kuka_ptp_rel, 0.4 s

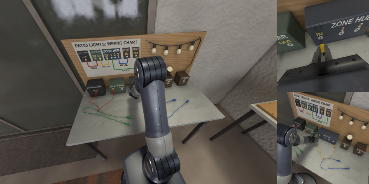R joints 2 38 103 46 -16 135, 616 -76 68, 75 -22 -63, -19 -98 12, 14. Torso joints 428. Camera 18 106 661, 67 -24 -70, -35 -94 -1

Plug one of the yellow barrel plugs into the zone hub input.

PTP_REL {A1 0.46, A2 1.70, A3 -3.51, A4 3.76, A5 1.43, A6 -4.27}
GRIP(0.0)
